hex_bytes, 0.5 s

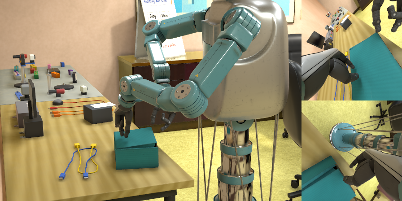R 21 526 1843, -48 66 -58, 80 60 1, 19, tips 15 23 124, 16 71 126, 6 43 74. L -111 528 1734, 0 99 -10, 49 -9 -87, 9, tips 15 -31 124, 15 -65 126, 6 -43 73. Base. Camera 1416, 0 23 97, 100 2 0

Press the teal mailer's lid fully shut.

800800800800800800CC38008008008008008008008008008348037E88197EB8468B28008E98028037257FE800800800800800800
